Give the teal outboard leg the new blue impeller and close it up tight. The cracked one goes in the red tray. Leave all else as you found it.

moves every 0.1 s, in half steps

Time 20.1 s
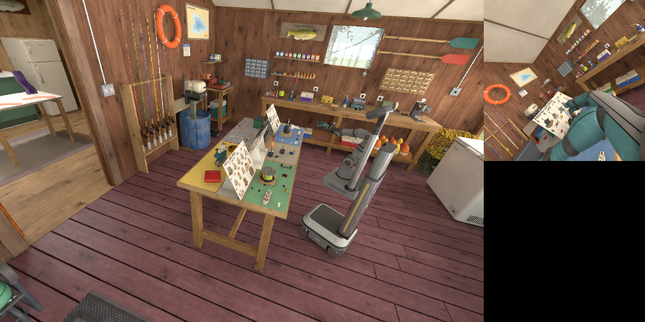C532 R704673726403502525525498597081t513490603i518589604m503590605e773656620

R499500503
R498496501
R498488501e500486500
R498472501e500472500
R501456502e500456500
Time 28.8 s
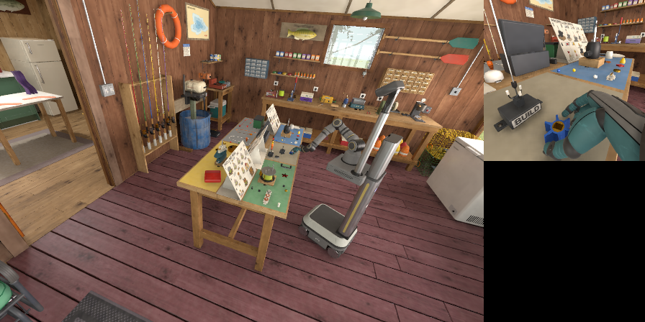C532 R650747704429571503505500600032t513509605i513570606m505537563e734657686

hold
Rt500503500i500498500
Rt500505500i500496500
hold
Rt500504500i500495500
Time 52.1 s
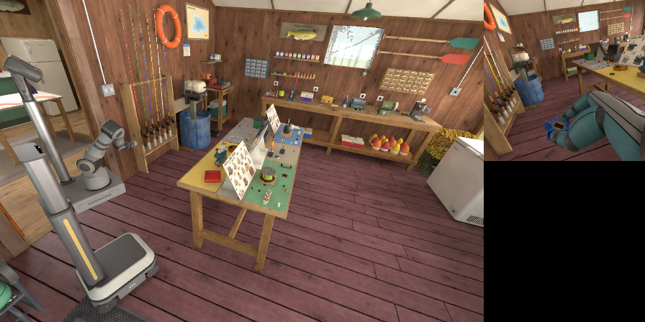C532 R293706614449557564578500562006t513525604i513550605m505537553e326628512

B503506494
B505511490
B507516485
B509521480
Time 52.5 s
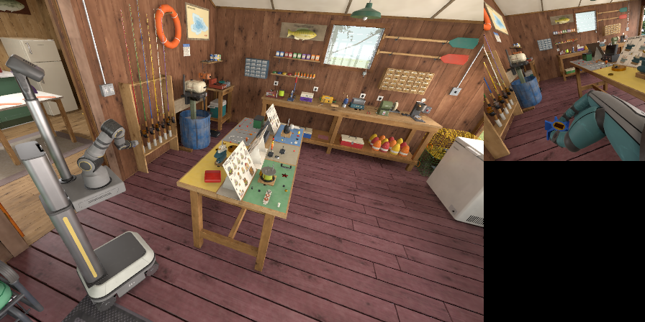C532 R295706618451557566580500560006t513525604i513550605m505537553e324628515

B512526476
B514531472
B516535467
B518539463
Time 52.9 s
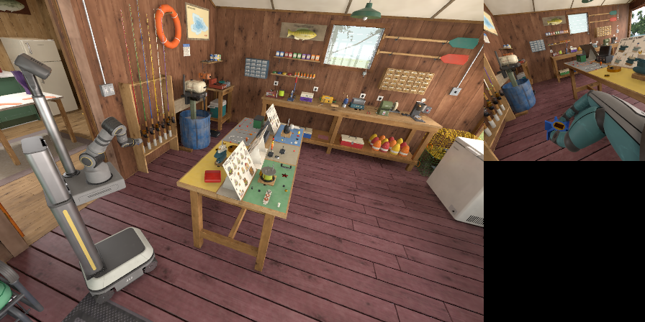C532 R300706629457557570585500553006t513525604i513550605m505537553e321628523

B520543459
B522546455
B524550452
B526554449
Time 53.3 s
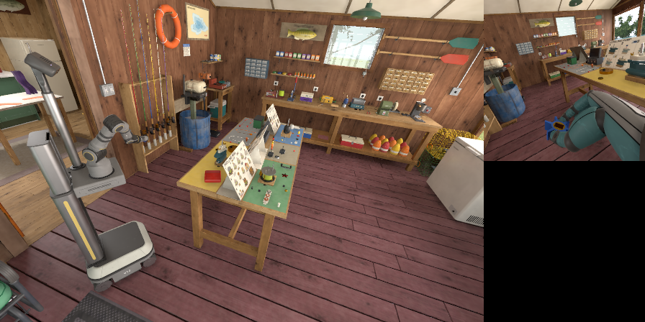C532 R308706644466557575591500541006t513525604i513550605m505537553e317629538

B528558445
B530560442
B531563440
B532565438
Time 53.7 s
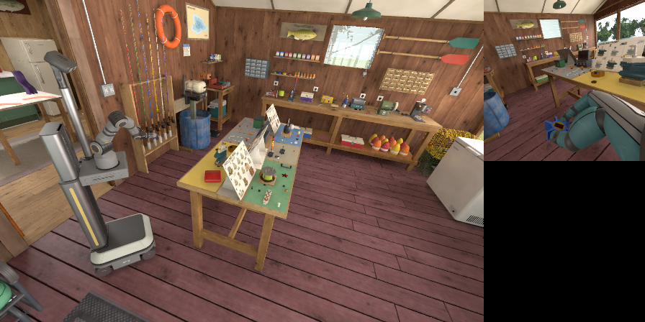C532 R323706662479557579597500526006t513525604i513550605m505537553e313629556

B533567436
B534568435
B535569434
R503500501 B536570432
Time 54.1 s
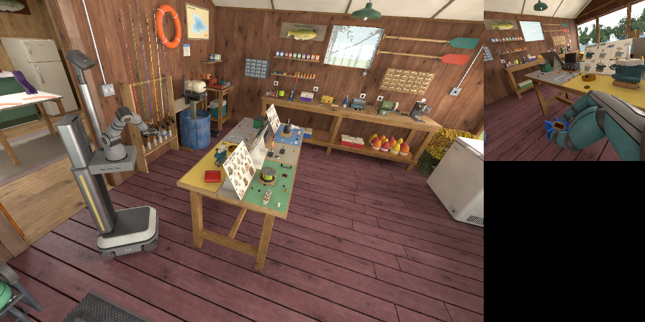C532 R342706679494557582600500507006t513525604i513550605m505537553e313629577

B536571431
B536572431
R502500499 B536572432
B536571432
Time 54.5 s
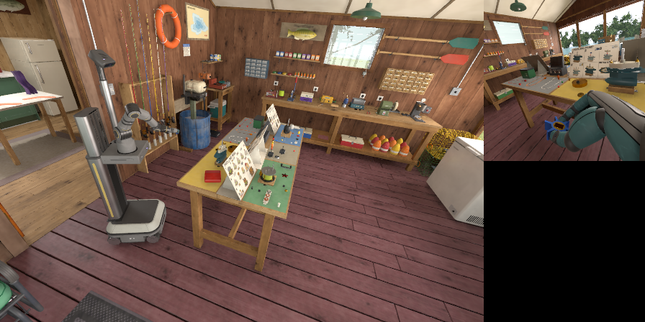C532 R365706694510557581599500488006t513525604i513550605m505537553e317629599

B535570432
B535569433
B534568435
B533567437
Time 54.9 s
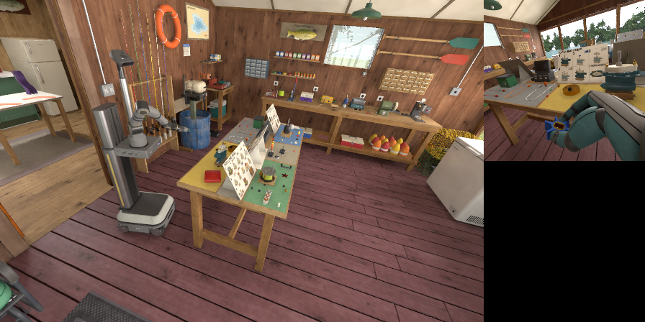C532 R390706703525557578595500470006t513525604i513550605m505537553e325629619

B532565438
B531562440
B529559443
B527556446
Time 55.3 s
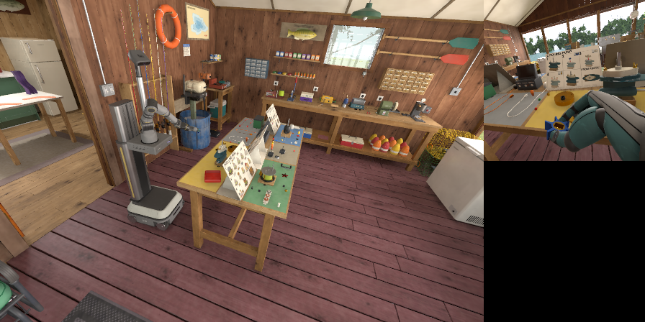C532 R414706707538557573589500454006t513525604i513550605m505537553e336629635

B526554449
B524550452
Ri501491497 B522547456
B520543460
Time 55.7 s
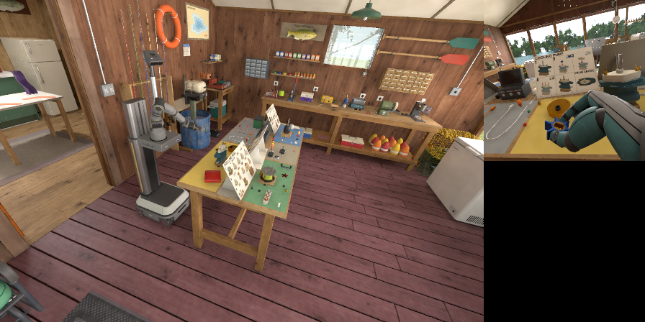C532 R432706707547557567582500443006t513525604i513550605m505537553e346629647

B518539464
B516534467
B514529472
B512525476
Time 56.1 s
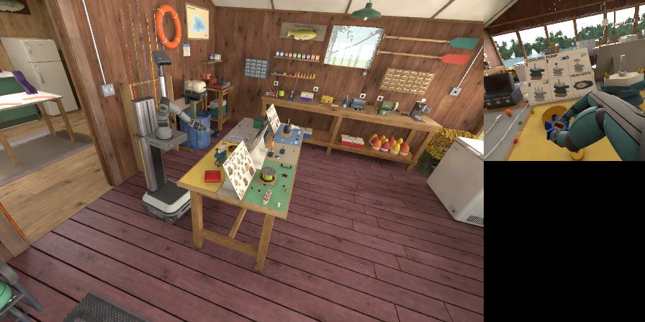C532 R445706706553557563577500436006t513526604i513550605m505537553e354629654

B509521481
B507516485
B505510490
B502505495
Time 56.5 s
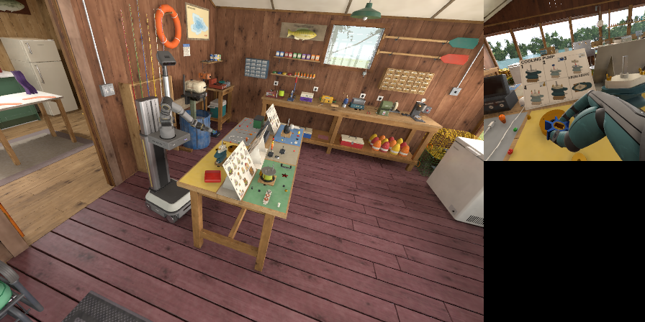C532 R450706705555557561574500433006t513526604i513550605m505537553e358629657

hold
hold
hold
hold
R503506491498496501500
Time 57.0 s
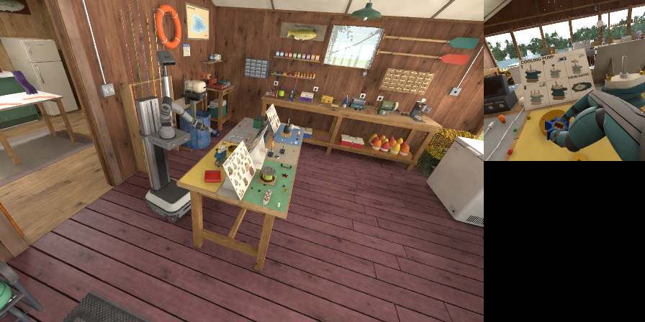C532 R450706705555557561574500433006t513526604i513550605m505537553e358629657

R505514482497492502500
R513530466491486504500
R517546451487480506500
R523562435481474508500
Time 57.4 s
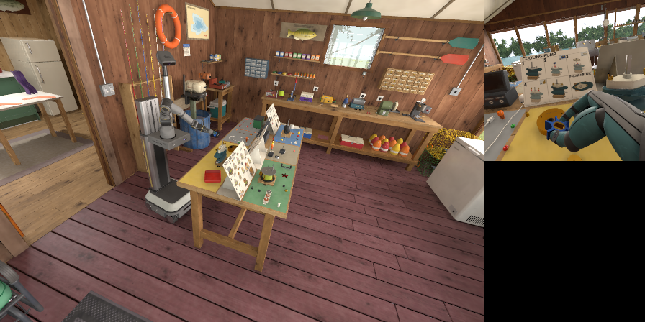C532 R451709701551560562578499437006t513526604i513550605m505537553e359632654

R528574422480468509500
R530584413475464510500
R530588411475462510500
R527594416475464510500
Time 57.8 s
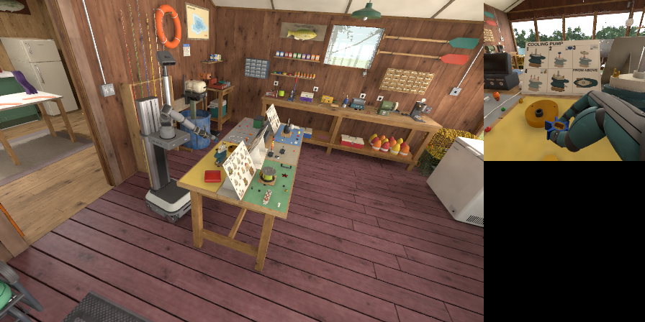C532 R456722689536570562588496453006t513526604i513550605m505537553e361642645

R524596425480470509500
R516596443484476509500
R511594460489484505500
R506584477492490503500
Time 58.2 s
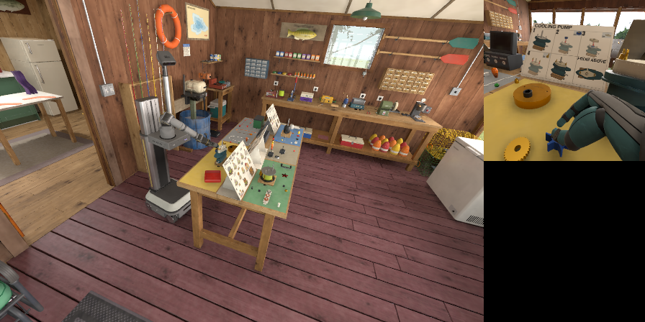C532 R458737679524577560594497466000t514532602i514544603m505537553e363655638

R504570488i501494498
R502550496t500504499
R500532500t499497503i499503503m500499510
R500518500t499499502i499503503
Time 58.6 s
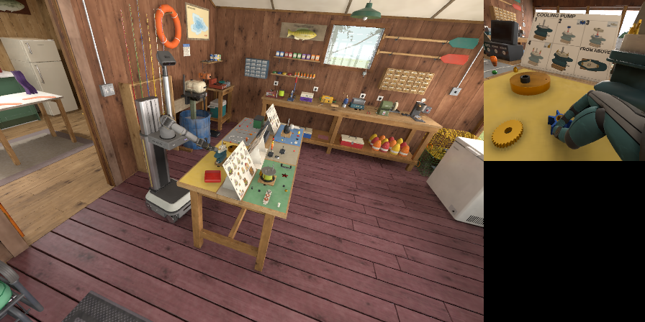C532 R459746678522578559595497469000t513533603i514542603m505537554e366663636

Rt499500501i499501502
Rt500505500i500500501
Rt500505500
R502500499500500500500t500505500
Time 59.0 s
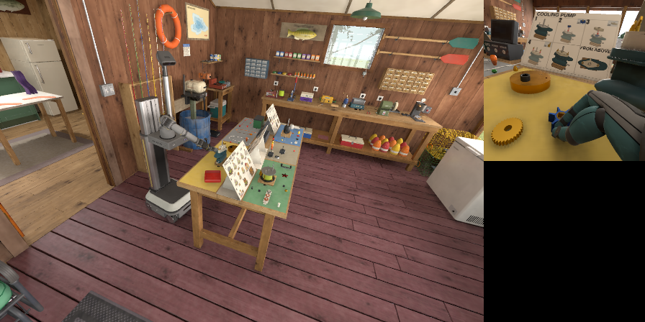C532 R459747678522578558595496469000t513532605i514541605m505536562e366663636

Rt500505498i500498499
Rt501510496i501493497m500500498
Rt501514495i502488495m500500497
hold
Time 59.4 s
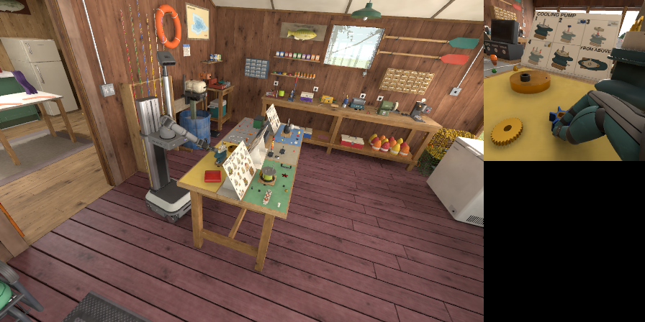C532 R459747678522578558595496469000t512534604i514541605m505536561e366663636

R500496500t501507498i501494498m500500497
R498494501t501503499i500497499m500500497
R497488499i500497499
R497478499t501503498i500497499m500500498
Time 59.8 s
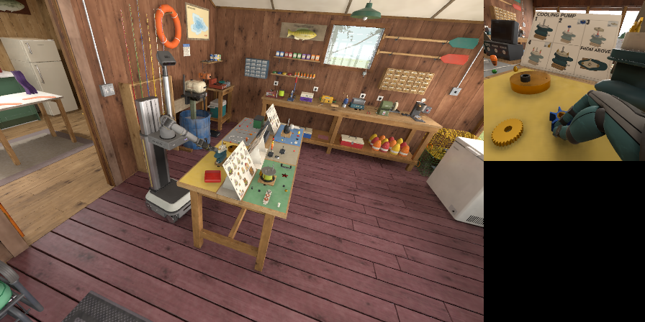C532 R459746678522578558595496469000t512533605i515542605m505536557e366663636

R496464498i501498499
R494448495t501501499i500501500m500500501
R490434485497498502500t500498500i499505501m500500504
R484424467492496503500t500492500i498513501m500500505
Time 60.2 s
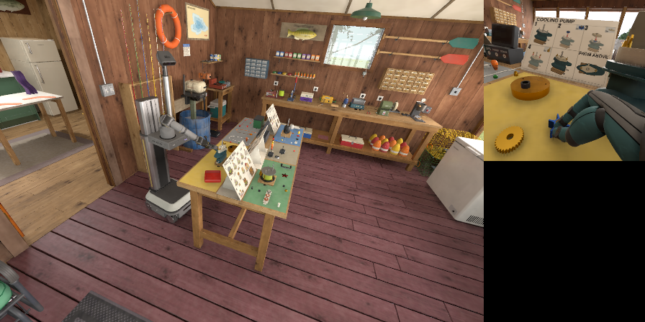C532 R458740677522578558595496469000t512531604i515541605m505536558e363657637

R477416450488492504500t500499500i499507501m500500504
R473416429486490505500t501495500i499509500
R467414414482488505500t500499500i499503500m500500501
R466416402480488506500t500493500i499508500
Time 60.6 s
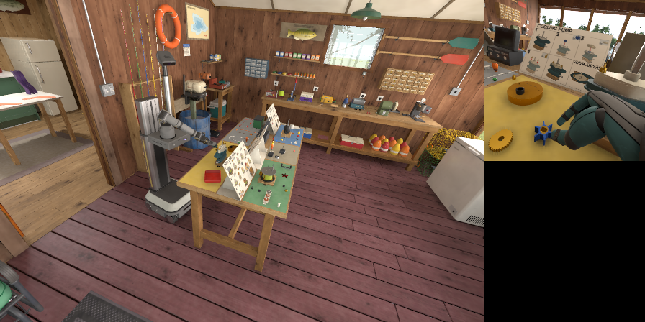C532 R454727668518583553596496473004t512527604i514551606m505536562e355648638

R468416398479488508500t500497500i499503500
R473418395479488508500t500493500i499508499
R482420393479488508500t501498500i500502499
R492420391479486508500t500493500i500507500
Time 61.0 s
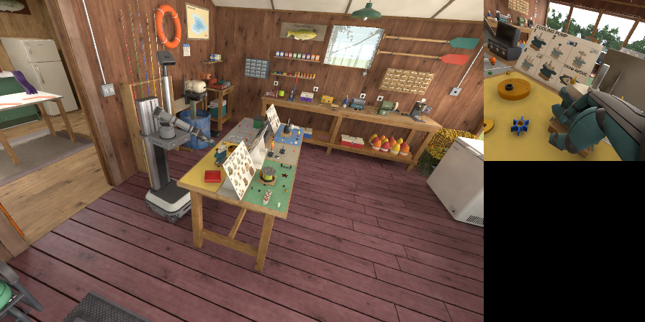C532 R450714652512589544598497480013t512521604i513557605m505536562e346644639

R498422389479486508500t500497500i500503500
R506422389480486506500t500493500i500508500
R506424393479488505500t500489500i500512500
R506432403482490505500t500489500i500512500
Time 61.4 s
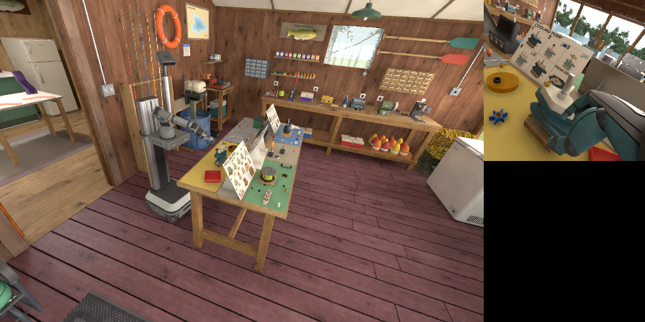C532 R450702634506594535599498487023t512515604i513565605m505536562e347644639

R503442417483492504500
R502456436486494505500i500502500
R500468454490496502500
hold
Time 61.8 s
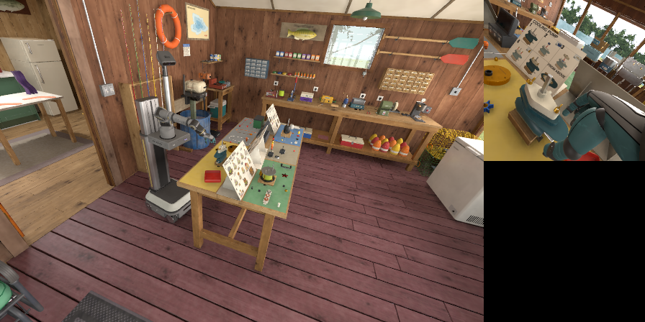C532 R450695623503596527600500491035t512507604i513572605m505536562e350644640

R499490488
hold
hold
hold
hold
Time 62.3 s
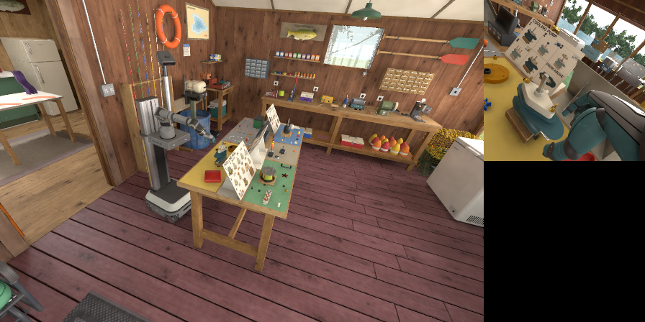C532 R450693621502597526600500491035t512507604i513572606m505536562e351644640

Rt500499500i500502500m500500501
Rt500494501i501507501m499502514
Rt500488500i503513500m498516533
Rt501485499i505514499m498537540
Rt501488498i504510498m499546529
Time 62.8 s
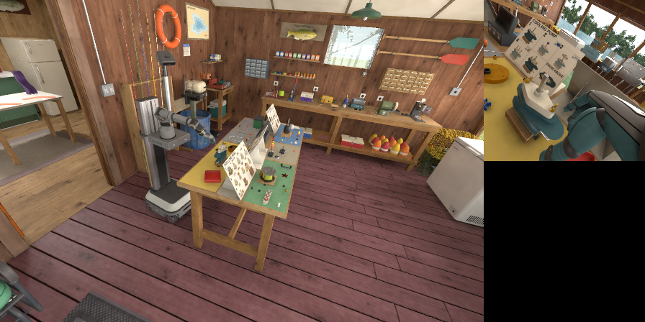C532 R450693621502597526600500491057t512497605i515584606m504548593e351644640

Rm500537513
Rm500523501
hold
hold
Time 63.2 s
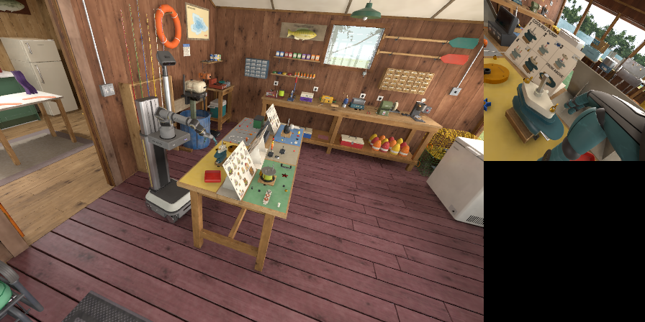C532 R450693621502597526600500491081t513490603i518589604m503587605e351644640

Rm500502500
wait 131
R509502503497496499500t500509501i500497501m500497500
R522504507493494500500t500513501i500491501m500491500
R543510516487490499500t499516501i500489501m500488500
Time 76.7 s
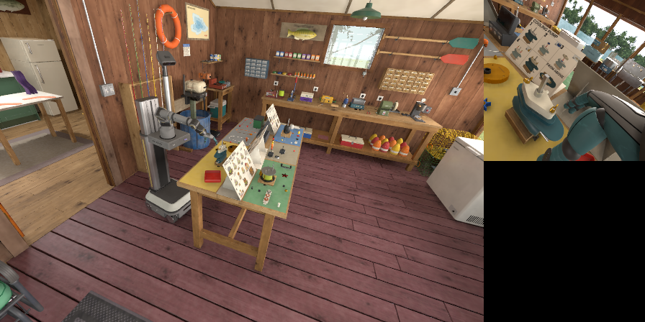C532 R451694622502597525600500493077t513497604i518585605m503586605e352645640

R562516523481486501500t499514500i500488500m500488500
R583522532476482500500t500513500i500489500m500488500
R594526537470480499500t500506500i500489500m500488500
R592526538470480499500i500497500m500495500
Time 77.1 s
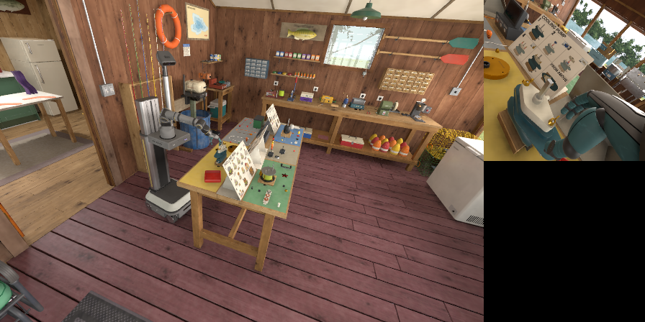C532 R462697625500599514600500501047t513512604i518571606m503571605e362647642

R579526533473484499500t500506500i500498500m500500499
R558526523480488499500t500502500i500498500m500498500
R537526515487492499500t500502500i500496500m500495500
R520526508i500495499m500495500
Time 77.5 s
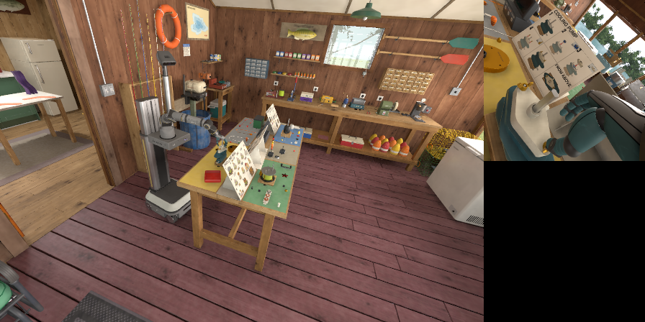C532 R472701629500600502600500509041t513514604i518567606m503568605e372650645

R509524503t500501500i500499500m501500500
R503522501t500507500i500497500m500499500
R500518500t500501500i500499500e498510494
R500514500t500505500i500495500m500497500e497510492
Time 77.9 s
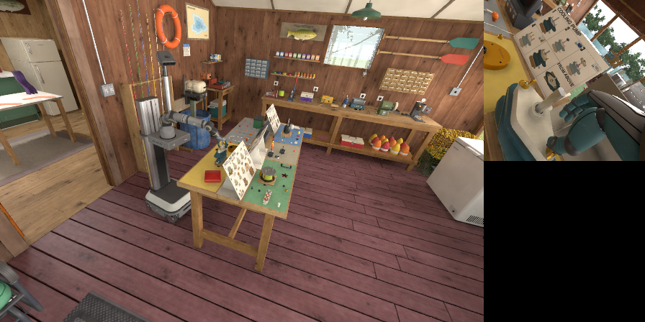C532 R474705630500600501600500510035t513518604i517564605m504565605e373651645

R500510500t500497500i501500500m500499500
Ri500501500
Ri500502500
hold
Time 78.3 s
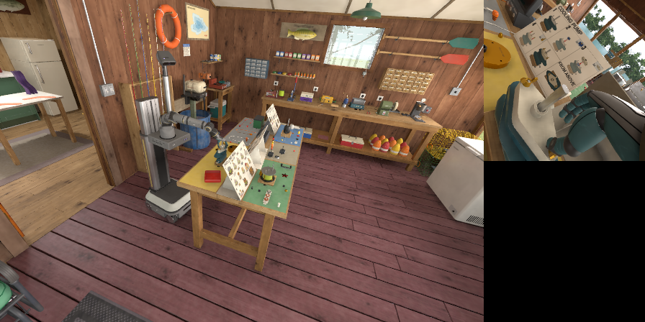C532 R474706630500600501600500510037t513515604i518564605m504564605e372652644

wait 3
R493500497497500499500
R489500495
R483500490
R481498484500500500500
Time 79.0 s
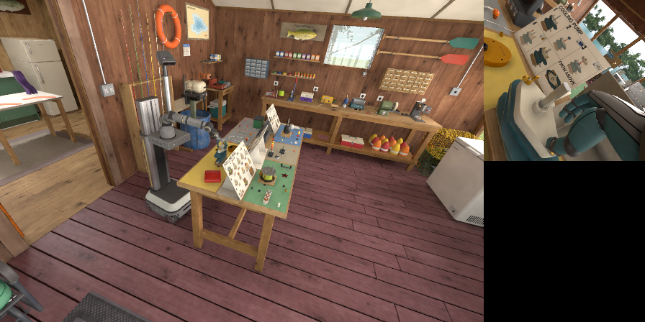C532 R472706629500600500600500510036t513516604i518564605m504564605e371652644

R482498474
R489498464
R508498458t499498500
R526498460t498498500
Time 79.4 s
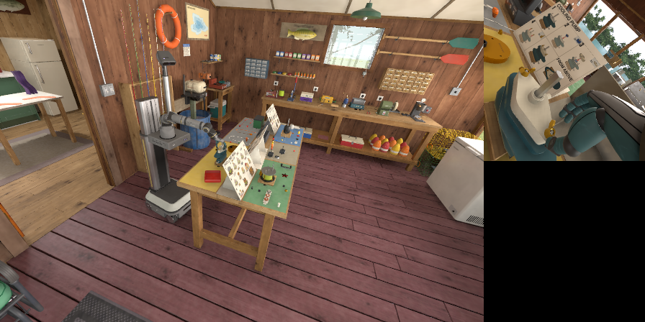C532 R471706624500600500600500510037t514514604i518564605m504564605e371653643

R541500479
R547500501
R540500526t498501500
R527500542t499502500
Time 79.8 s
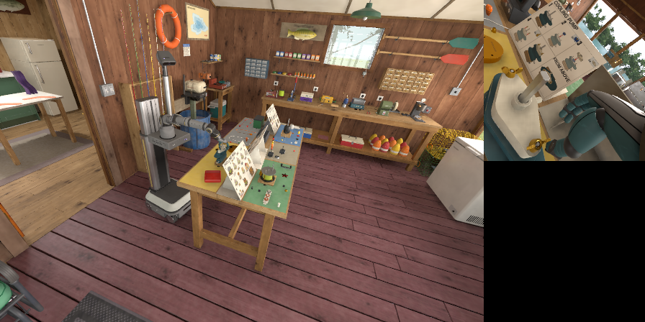C532 R478706624500600500599500510040t511512604i518564605m504564605e378658646

R503498547
R480498545t501503500
R459498529t502503500
R448500509t503502500
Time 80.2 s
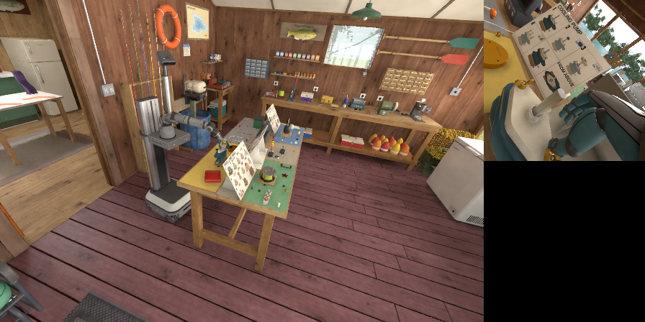C532 R475706630500600500599500510035t510517604i518564605m504564605e375653646

R451500483t504500500
R465500461
R490498451t502497500
R513498449
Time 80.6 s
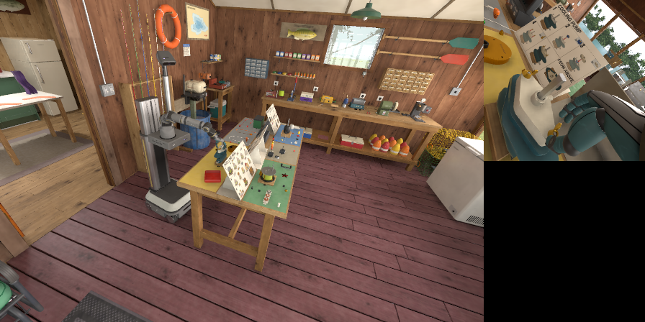C532 R471706625500600500599500510036t515516604i518564605m504564605e370651643

R535498466t499497500
R547500484t497498500
R547500511
R539500531t497501500
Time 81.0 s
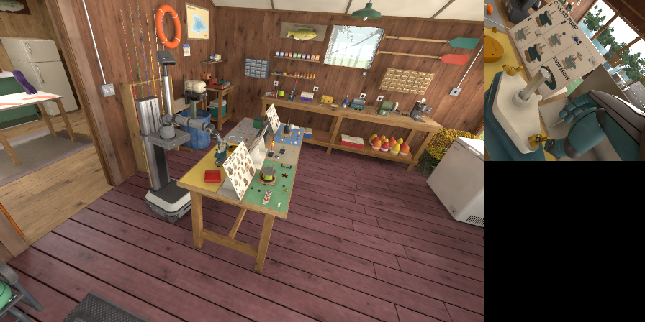C532 R477706623500600500599500510040t513512604i518564605m504564605e378657645

R518498546
R495498549t499503500
R470498538t501503501e455462485
R452500521
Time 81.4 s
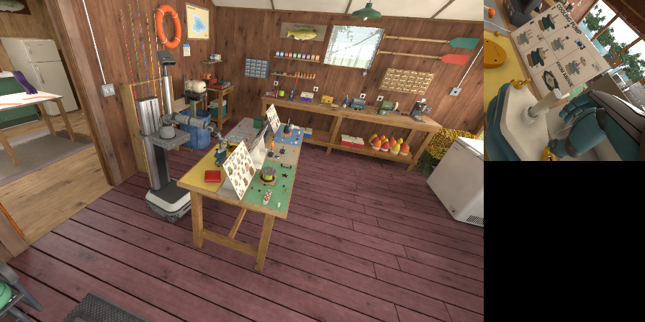C532 R476706630500600500599500510036t510516604i518564605m504564605e377654646

R449500497t503501501
R454498476t503499500
R476498458
R497498451t501497500
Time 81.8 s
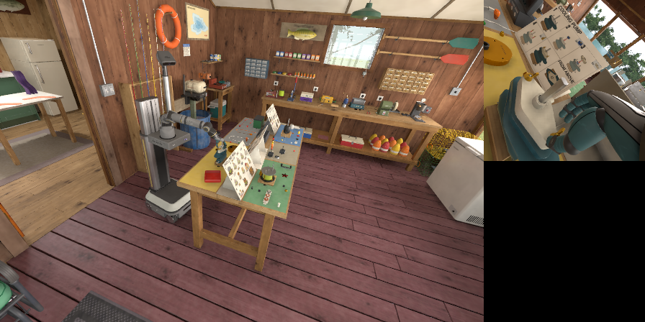C532 R470706627500600500600500510035t514517605i518564605m504564605e370651643

R522498455
R540500470t498497500
R548500496
R545500520t497500499
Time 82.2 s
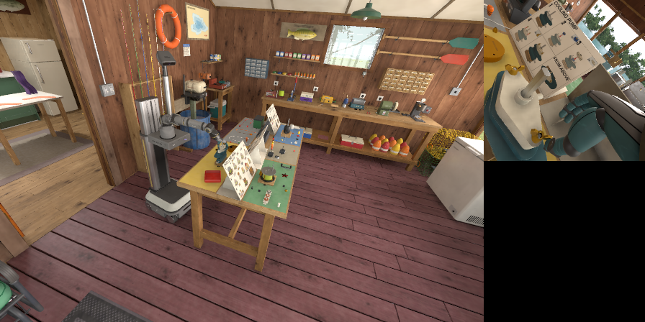C532 R476706622500600500600500510040t513512605i518564605m504564605e376657645

R529500538
R509498548t499503499
R485498545
R464498535t502503500
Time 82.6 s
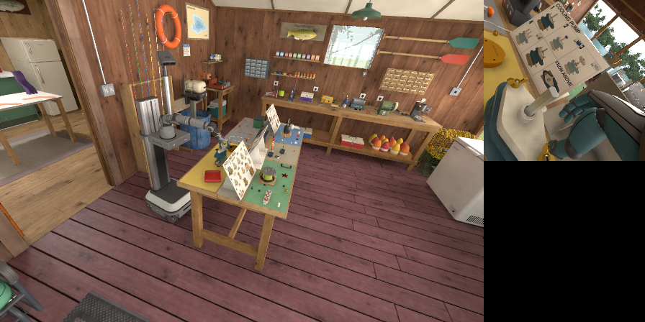C532 R477705629500600500599500510037t510514604i518564605m504564605e378656646

R450498513
R449500489t503500501
R462500466t503499501
R481500452t502498501
